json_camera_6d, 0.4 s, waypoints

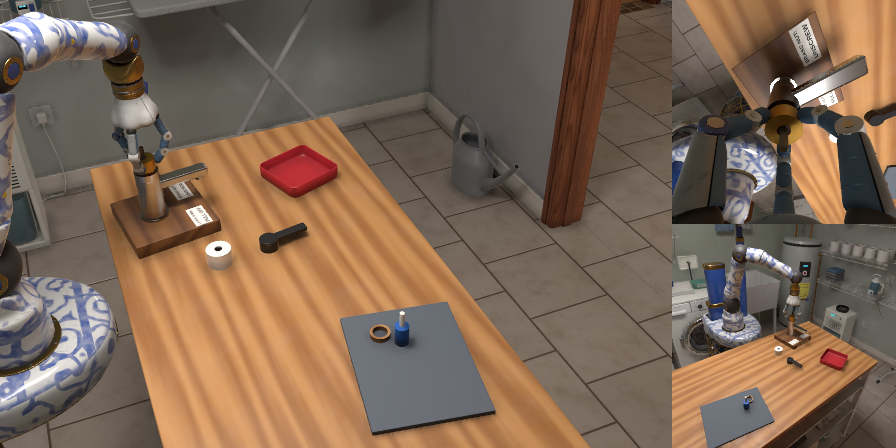R -381 -126 1590, 4 80 60, 86 28 -42, 36, tips 0 -26 145, 22 13 146, -23 13 146. Base. Camera 1847, -3 -80 -60
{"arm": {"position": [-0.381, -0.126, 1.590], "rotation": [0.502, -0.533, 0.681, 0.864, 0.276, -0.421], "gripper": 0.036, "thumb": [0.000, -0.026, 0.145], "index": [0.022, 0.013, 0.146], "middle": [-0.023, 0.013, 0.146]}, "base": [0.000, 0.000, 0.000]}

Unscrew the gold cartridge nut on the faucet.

{"arm": {"position": [-0.382, -0.126, 1.589], "rotation": [-0.364, -0.545, 0.756, 0.931, -0.243, 0.273], "gripper": 0.021, "thumb": [0.000, -0.013, 0.140], "index": [0.003, 0.002, 0.137], "middle": [-0.004, 0.003, 0.137]}, "base": [0.000, 0.000, 0.000]}
